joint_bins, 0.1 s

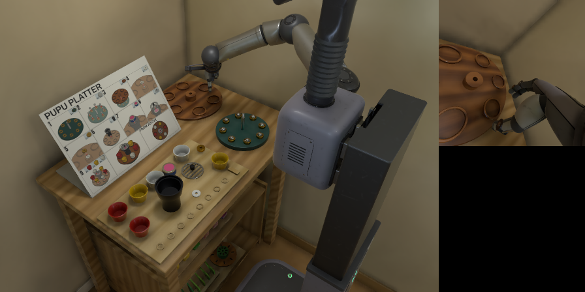R joints 103 43 50 79 66 65 -77, 597 -305 107, -1 0 -100, 57 -82 -1, 59, tips 12 3 105, 20 76 105, 5 75 105, -9 34 55. Torso joints 808. Base. Camera -200 704 975, 44 -59 -68, -80 -60 0

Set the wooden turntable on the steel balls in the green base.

122 123 130 114 132 114 109 189 128 128 128 128 128 128 128 128 128 128 128 128 128 128 128 128
